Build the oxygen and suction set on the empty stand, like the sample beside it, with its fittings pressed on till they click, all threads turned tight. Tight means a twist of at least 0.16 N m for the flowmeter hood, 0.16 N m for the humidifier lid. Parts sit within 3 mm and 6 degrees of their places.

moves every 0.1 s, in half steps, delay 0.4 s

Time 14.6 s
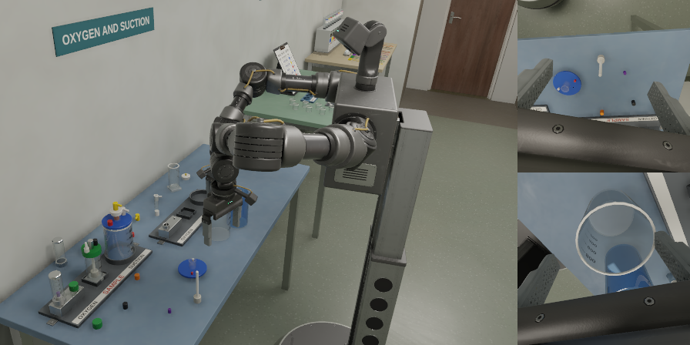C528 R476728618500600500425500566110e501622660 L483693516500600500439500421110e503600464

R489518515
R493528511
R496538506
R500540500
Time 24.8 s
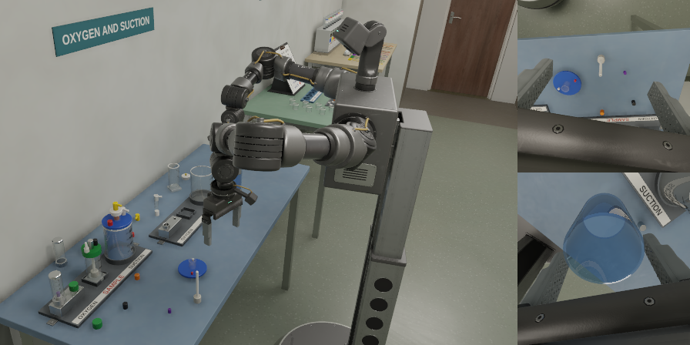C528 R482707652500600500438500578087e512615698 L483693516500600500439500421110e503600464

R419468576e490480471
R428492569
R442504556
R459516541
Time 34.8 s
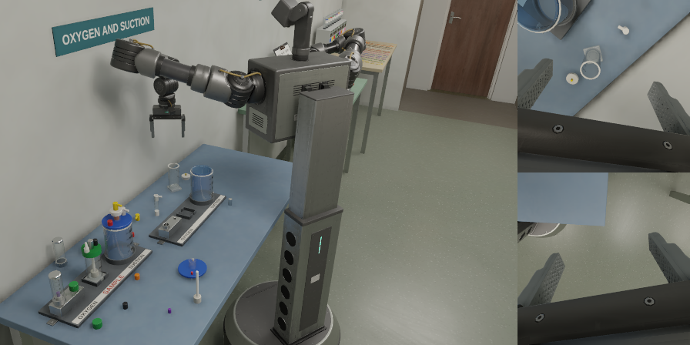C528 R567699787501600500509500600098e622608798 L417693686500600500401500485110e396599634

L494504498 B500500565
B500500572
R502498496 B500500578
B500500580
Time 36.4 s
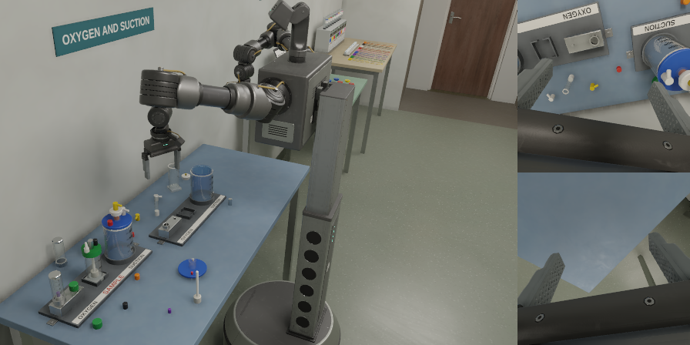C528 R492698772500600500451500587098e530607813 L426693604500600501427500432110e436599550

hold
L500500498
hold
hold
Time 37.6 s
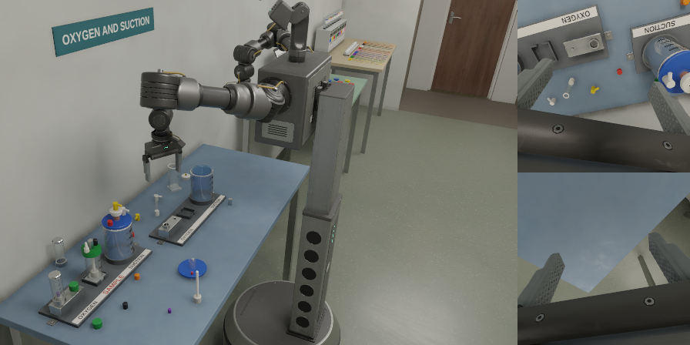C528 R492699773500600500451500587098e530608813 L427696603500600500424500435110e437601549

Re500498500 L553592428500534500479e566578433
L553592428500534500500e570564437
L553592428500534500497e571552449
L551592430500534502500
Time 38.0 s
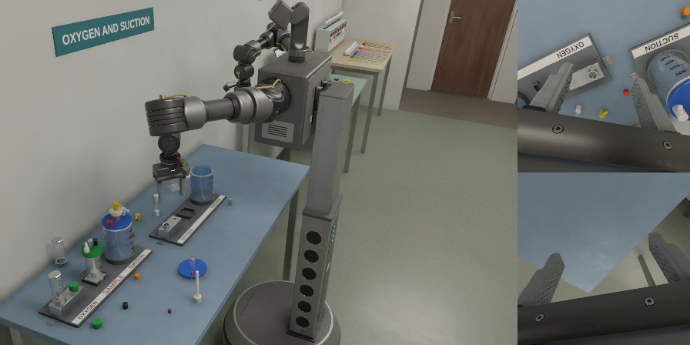C528 R492699772500600500451500587098e530608814 L436712591500600500412500452062e442615539

L549592431500534502500
L540584445500528500500
L529574460500520500500
L516558477500512500500e504522500
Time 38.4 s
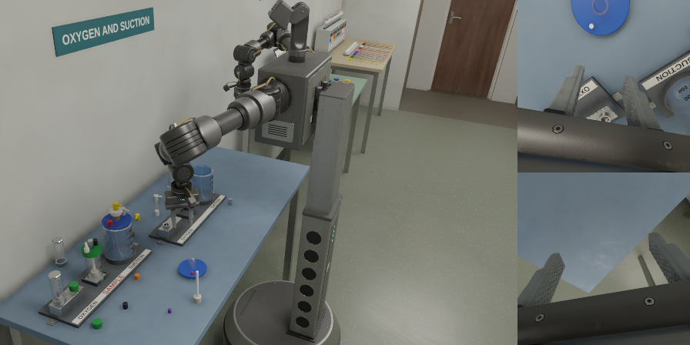C528 R492699772500600500451500587098e530607813 L447732576501600500403501474045e456629527

L509538487500506500500
L504518496
hold
hold
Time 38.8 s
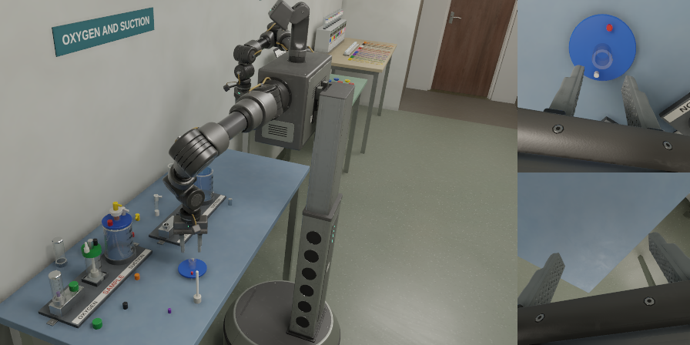C528 R492699772500600500451500587098e530607813 L455748566500600500400500491045e462633523

hold
hold
L502512500
L502524498
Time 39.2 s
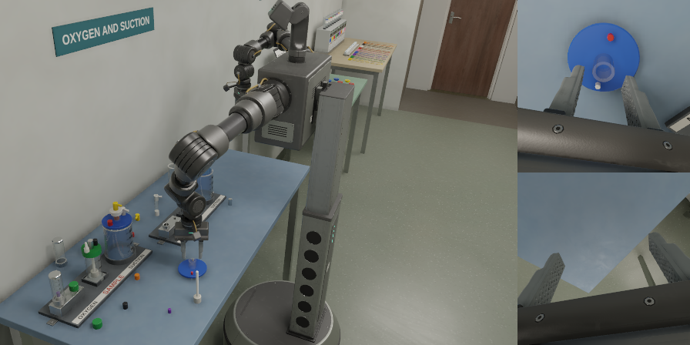C528 R492699772500600500451500587098e530607813 L455752565500600500400500493045e462636523

L502536498
L500540500
L500534500
L500524500
L500512500
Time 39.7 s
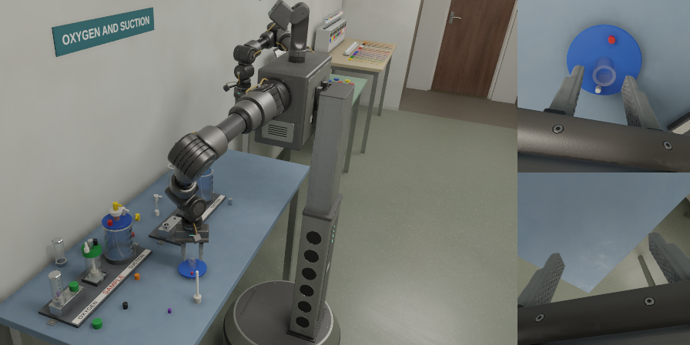C528 R492699772500600500451500587098e530607813 L456755565500600500400500493045e461637524

hold
hold
L500500502500500502460
L500500500500500502460
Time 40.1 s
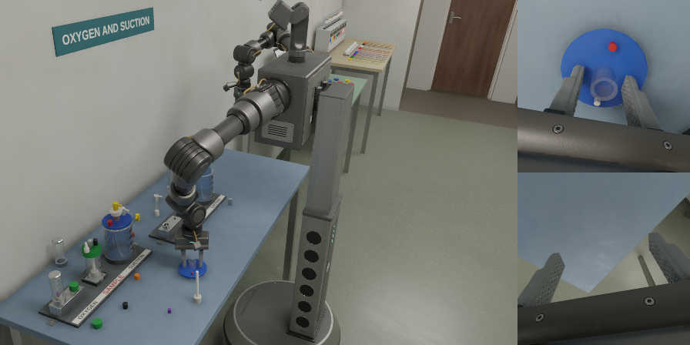C528 R492699772500600500451500587098e530607813 L456761565501600500400501493045e458641526

L502500500500502500460
L500498500500500500467
L500498500500500500500
hold
L500500500
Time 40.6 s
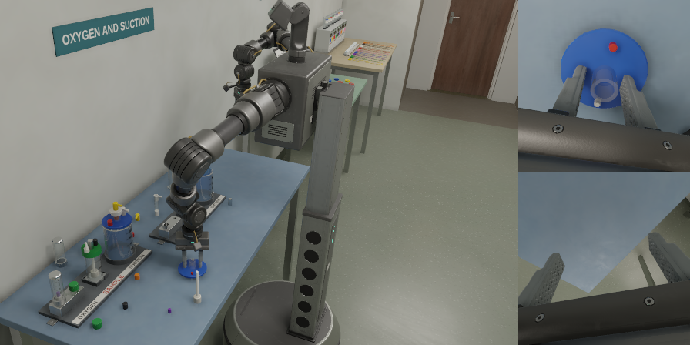C528 R492699772500600500451500587098e530607813 L456762565500600500400500493033e458641527

hold
hold
hold
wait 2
L498484504
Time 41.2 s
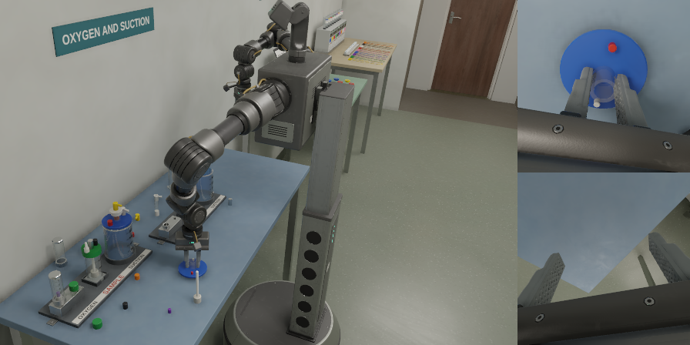C528 R492699772500600500451500587098e530607813 L456762565500600500400500493026e458641527

L495468510
L486448531500504500500
L480434557500506500500
L468434588500510500500
L463442607500512498500
L462448617500512498500
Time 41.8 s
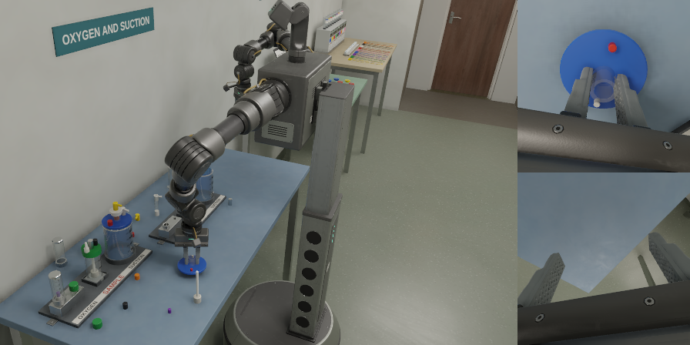C528 R492699772500600500451500587098e530607813 L455758566500600500400500493026e459640526

L464448621500512500500
L472448622500514500500
L478446622500514500500
L484446621500512500500
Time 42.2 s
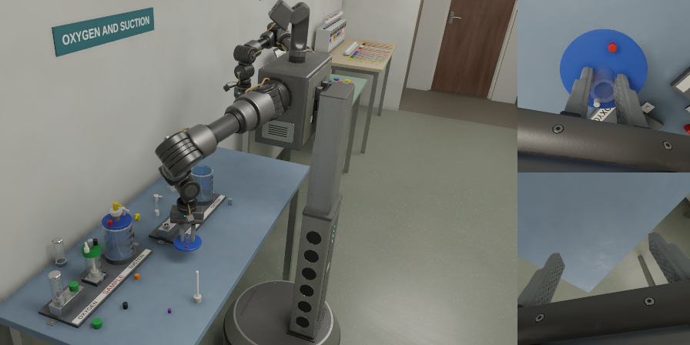C528 R492699772500600500451500587098e530607813 L448745584500600500400500500026e451639531

L488446625500512500500e423466635
L496448623500514500500e434452647
L500448622500514500500e446436650
L506448622500512500500e462434649
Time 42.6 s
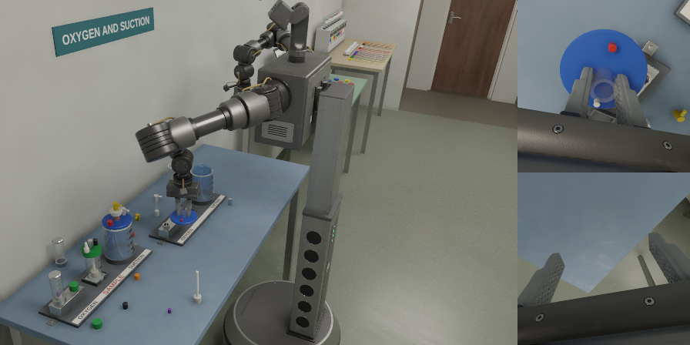C528 R492699772500600500451500587098e530607813 L443734609500600500400500510026e433639552

L510448622500512500500
L518450623500514500500
L522456621500512498500e503464630
L526466619500512500500e513452633
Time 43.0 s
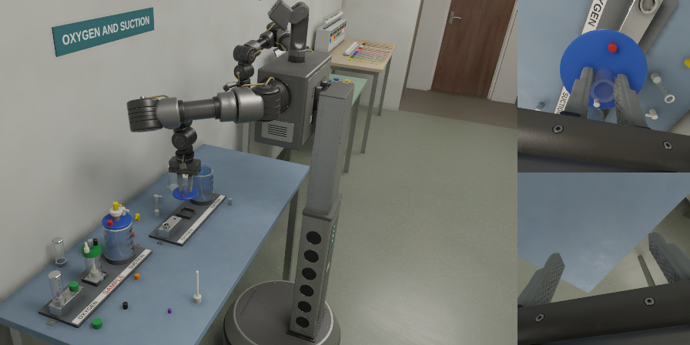C528 R492699773500600500451500587098e530607813 L441723634500600500402500519026e419631581

L530474612502512500500e520456621
L531484596502510500500e523474601
L525494578502508500500
L518508555500506500500
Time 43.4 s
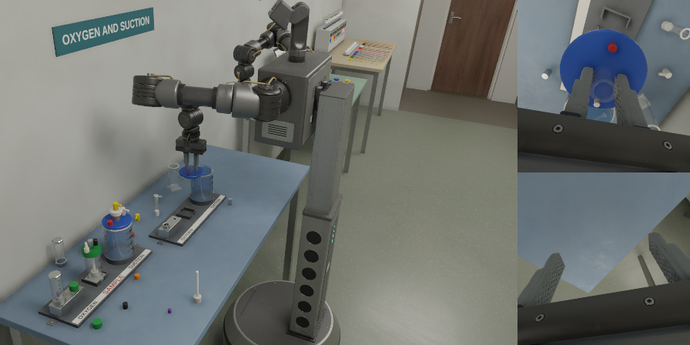C528 R492699773500600500451500587098e530607813 L445714659500600500404500527026e416621609

L512518535500504500500
L507518520
L505516512502502500500
L502508506
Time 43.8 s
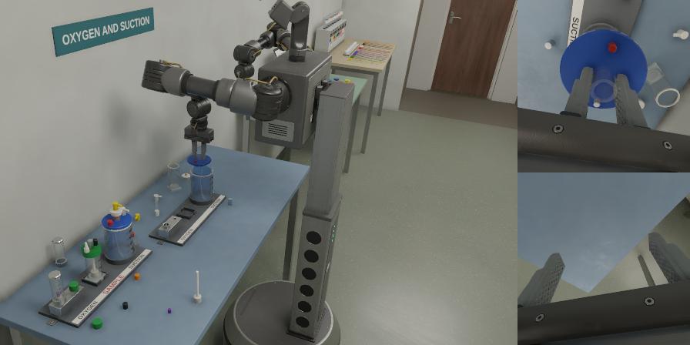C528 R492699773500600500451500587098e530607813 L450711678500600500406500534026e420615631

hold
hold
hold
L500508500
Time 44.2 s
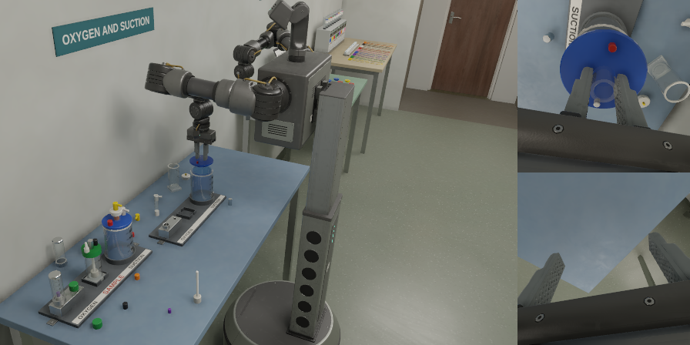C528 R492699773500600500451500587098e530607813 L452715682500600500406500535026e422618636

L500518500
L500530500
L502536500
L500532500
L500524500
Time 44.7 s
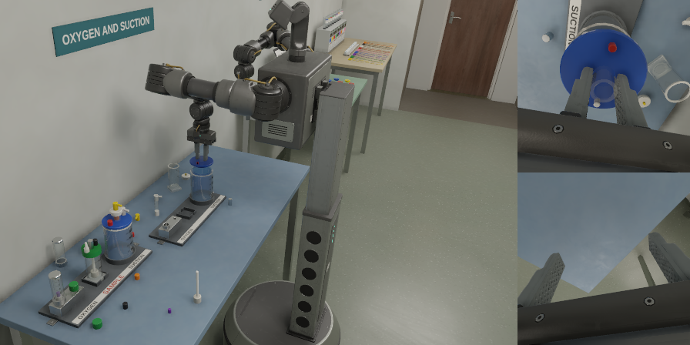C528 R492699773500600500451500587098e530607813 L452716682500600500406500535026e422619637

L500520500
L502522500
L500526500
L500532500
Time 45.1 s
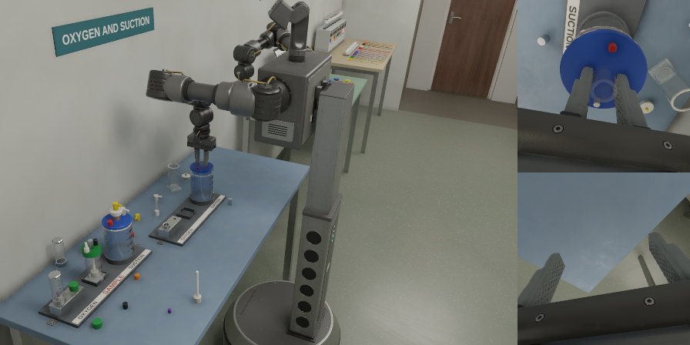C528 R492699773500600500451500587098e530607813 L452723682500600500407500535026e422624637

L500532502
hold
hold
hold
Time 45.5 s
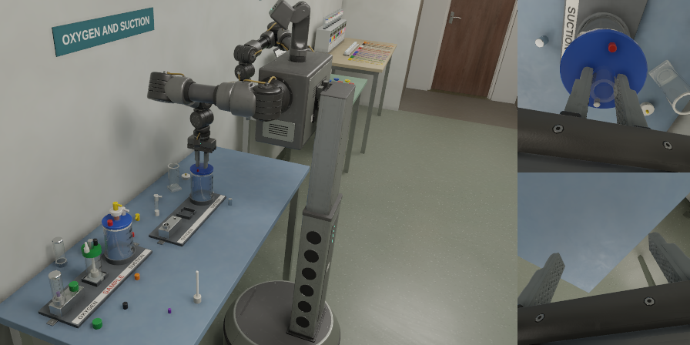C528 R493699772500600500451500587098e530607813 L452724682500600500407500535026e422626638

L500516500
L500506500
L500498500
L500494500
hold
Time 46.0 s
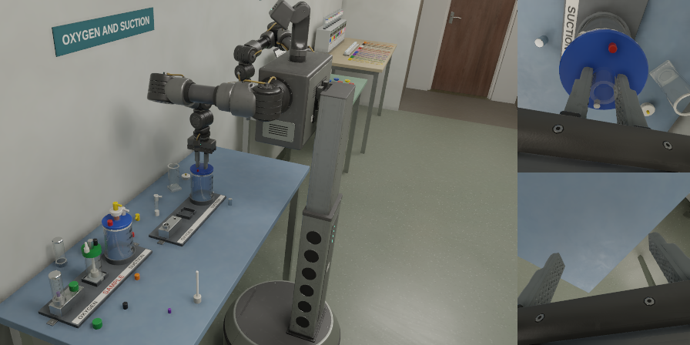C528 R493699772500600500451500587098e530607813 L452725682500600500407500535026e422627638

L500494500
hold
hold
hold
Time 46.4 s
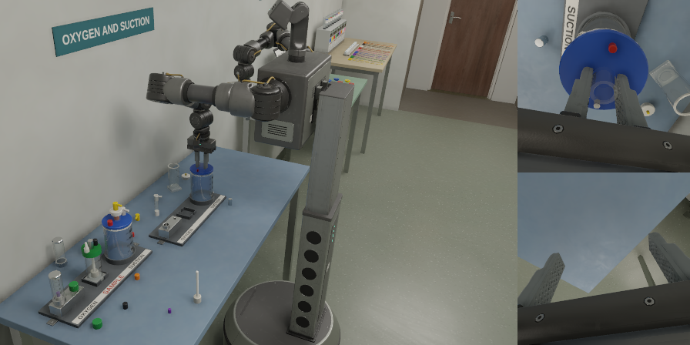C528 R492699773500600500451500587098e530607813 L452725682500600500407500535026e422627638

L500502500
L500504498500500500511
L502504498
hold
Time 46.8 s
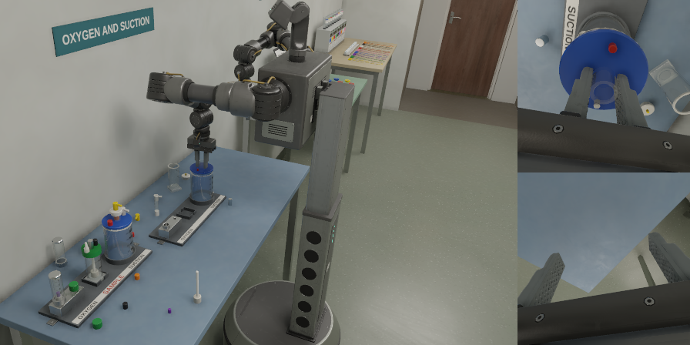C528 R492699772500600500451500587098e530607813 L452724682500600500407500536026e422626637

hold
L500498498
L500488498
L500476498
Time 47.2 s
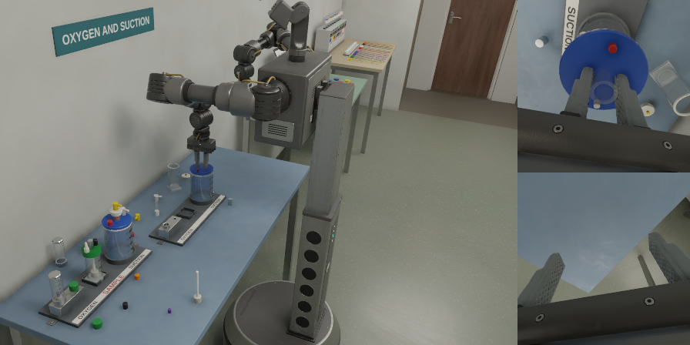C528 R492699773500600500451500587098e530607813 L452725682500600500406500535027e422627637

L500466498
L498460496500498500500
L495452486500496500500
L490450473500492500500
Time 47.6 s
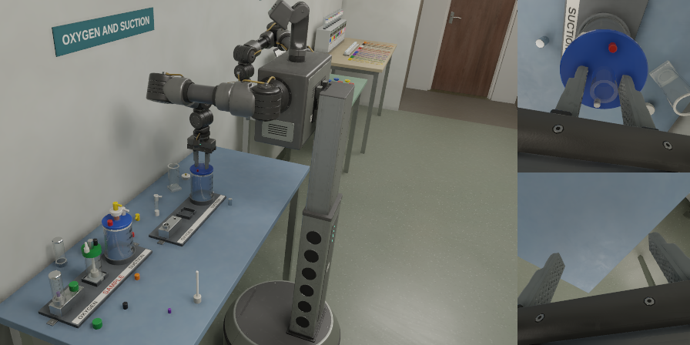C528 R492699773500600500451500587098e530607813 L452724682500600500407500535037e422626637

L482466441500482500500
L472490412500472500500e478488413
L465512390500466500500e477504391
L460526378500464498500e482516375
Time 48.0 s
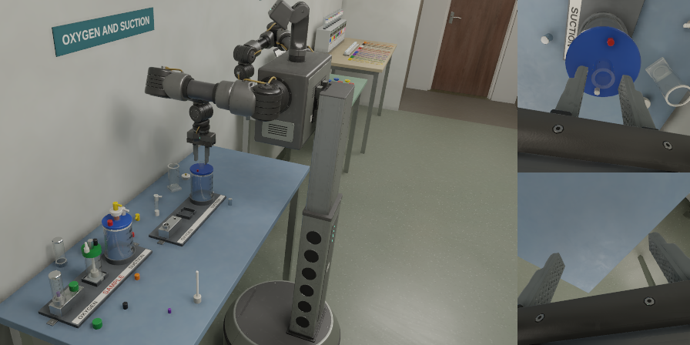C528 R492699773500600500451500587098e530607813 L452716681500600500406500534037e421620635

L460532376500464498500e489522366
L459536374498462500500
L462534376498462500500
L462534378500462500500
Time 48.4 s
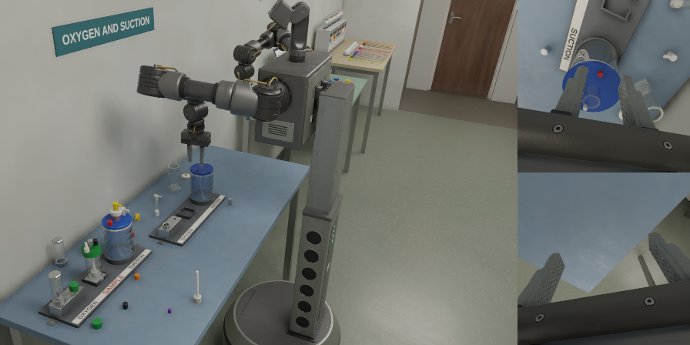C528 R492699773500600500451500587098e530607813 L446712665499600501402499518037e417617619

L462532378500464500500
L460532378500464500497e543514369
L462534378498462500500e548510377
L460534378498462500500e556512382
